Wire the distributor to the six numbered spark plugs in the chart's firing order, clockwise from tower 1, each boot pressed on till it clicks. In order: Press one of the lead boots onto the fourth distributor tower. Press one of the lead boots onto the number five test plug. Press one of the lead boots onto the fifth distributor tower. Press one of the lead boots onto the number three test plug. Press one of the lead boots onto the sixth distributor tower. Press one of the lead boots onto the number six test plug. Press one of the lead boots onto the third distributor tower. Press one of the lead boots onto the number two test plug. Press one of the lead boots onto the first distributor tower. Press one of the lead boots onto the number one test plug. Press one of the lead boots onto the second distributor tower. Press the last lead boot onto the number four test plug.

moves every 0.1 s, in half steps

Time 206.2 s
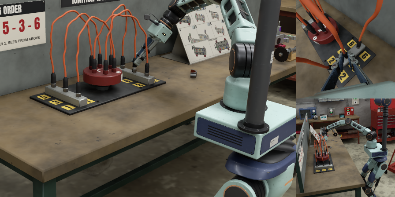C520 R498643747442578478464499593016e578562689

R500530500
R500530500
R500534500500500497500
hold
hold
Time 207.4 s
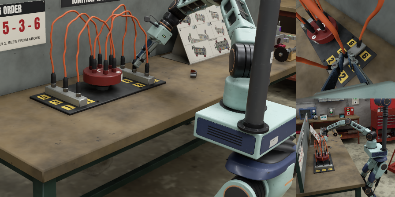C520 R498644747442578478463499593016e578562689

hold
hold
hold
R500498500500500500511
hold
hold
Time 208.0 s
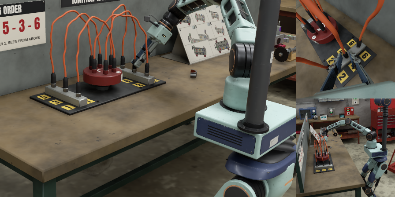C520 R498644747442578478464499593027e578562689

R500500500
R503498500
R514490504
R528480507499500499532
R543468509
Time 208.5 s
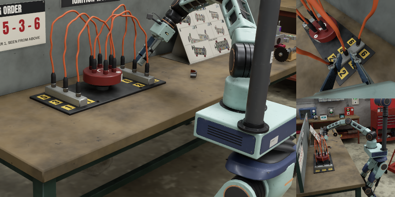C520 R502641748442579478464500593035e579561688

R556458509
R568452504
R577452498
R575454494
R568458492
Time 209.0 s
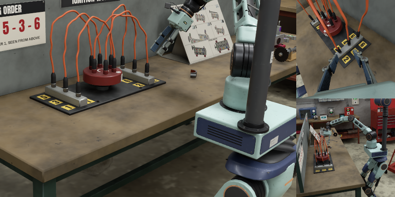C520 R521628748442579478464499593059e590553684

R556466493
R541476495
R521488497
hold
hold
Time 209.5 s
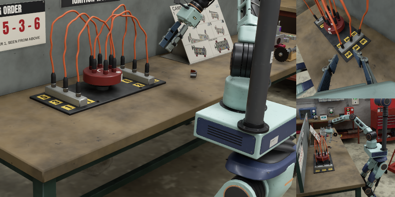C520 R528624747442579478463499593060e594549681

hold
hold
hold
hold
hold
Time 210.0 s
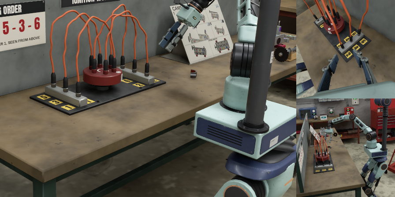C520 R528624747442579478463500593060e594549681

hold
hold
hold
hold
hold
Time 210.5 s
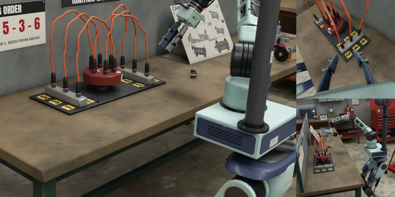C520 R528624747442579478463500593060e594549681

done
